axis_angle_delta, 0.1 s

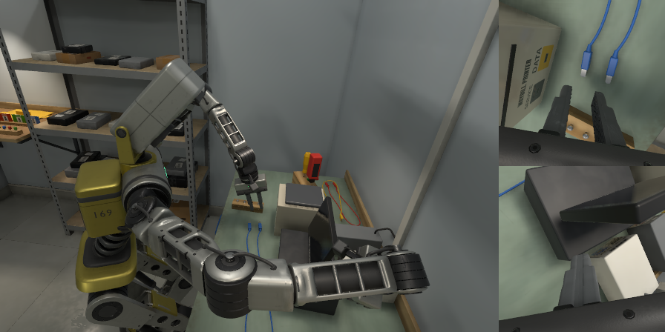R 454 -472 173, 12 58 -81, 61 59 52, 0. L 422 -38 87, 24 -10 -97, -88 39 -26, 25. Base. Camera 49 -778 697, 36 80 -47, 92 -38 5

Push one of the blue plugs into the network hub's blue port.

right position: 2.9 0.3 -5.4; rotation: 0.61 -0.36 -0.70 5.3
left position: 0.0 -1.0 -2.4; rotation: -0.23 -0.32 0.92 2.6
